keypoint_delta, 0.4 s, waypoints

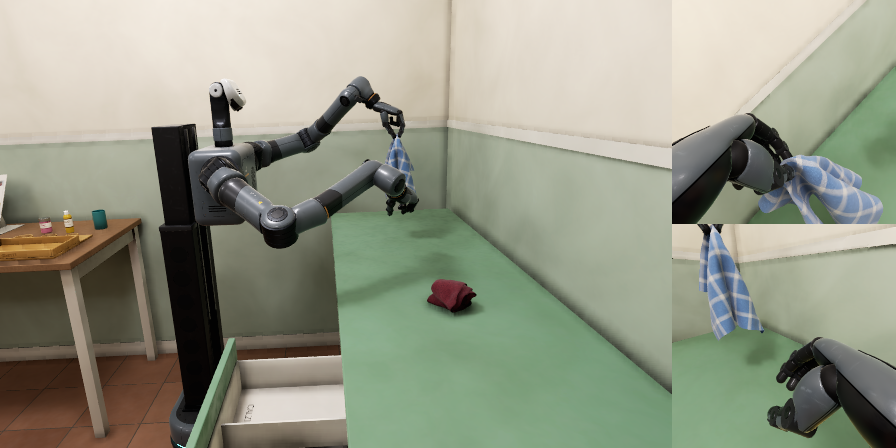R 188 352 1446, -22 79 57, 86 -11 49, 32, tips 17 23 123, 26 71 124, 6 71 125, -13 40 67. L 216 124 1706, 16 99 -3, -97 16 19, 0, tips 18 -45 122, 25 -65 123, 6 -54 125, -14 -43 57. Base. Camera 1338, -1 26 97, 100 4 0

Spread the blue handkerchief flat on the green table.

R513519507514466552514469528t500500500i500500500m500500500r500500500 L505496506503500500503500502t500492497i500499500m500509496r500501501 B500500500
